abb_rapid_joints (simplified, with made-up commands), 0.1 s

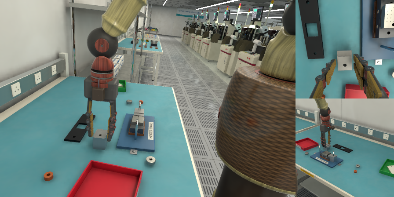R joints -32 36 38 77 0 29 -80, 544 324 906, 1 1 -100, -93 -37 -1, 50. Torso joints 388. Camera 228 767 1257, 33 -86 -38, -91 -39 11
MoveAbsJ [-32.1,35.6,37.9,76.6,0.4,29.1,-79.9], v10, fine, tool0;
g_MoveTo 49.9;
Set_torso [388.1];

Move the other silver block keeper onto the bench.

MoveAbsJ [-32.1,34.6,37.7,77.2,0.4,29.7,-79.9], v40, fine, tool0;
